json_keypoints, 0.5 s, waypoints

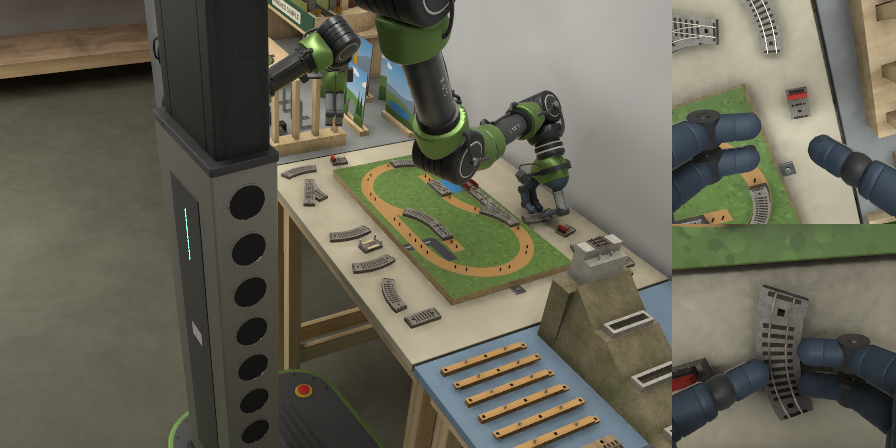R 581 -160 860, 0 -2 -100, 10 99 -2, 17, tips 0 -18 129, 12 16 131, -12 16 131. L 300 271 974, 0 0 -100, 50 87 0, 28, tips 0 23 130, 12 -22 131, -12 -22 131. Base. Camera -514 -960 1663, 47 69 -55, 84 -54 4
{"right": {"points": [581.0, -158.2, 979.6, 579.2, -178.6, 859.9, 582.8, -142.0, 859.3], "thumb": [0.0, -17.6, 128.9], "index": [11.5, 16.3, 130.5], "middle": [-11.5, 16.3, 130.5]}, "left": {"points": [300.0, 270.5, 1094.2, 312.1, 291.3, 974.2, 288.1, 249.8, 974.2], "thumb": [0.0, 23.3, 129.8], "index": [11.5, -21.8, 130.9], "middle": [-11.5, -21.8, 131.1]}, "base": [0.0, 0.0, 0.000]}

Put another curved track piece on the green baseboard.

{"right": {"points": [561.4, -169.7, 1029.6, 562.9, -182.6, 909.8, 560.6, -160.8, 909.4], "thumb": [0.0, -11.1, 126.0], "index": [11.5, 10.3, 128.5], "middle": [-11.5, 11.3, 128.5]}, "left": {"points": [299.5, 270.0, 1093.5, 312.2, 291.7, 973.7, 287.6, 250.3, 973.3], "thumb": [0.0, 23.4, 129.7], "index": [11.5, -21.9, 130.9], "middle": [-11.5, -21.9, 131.0]}}
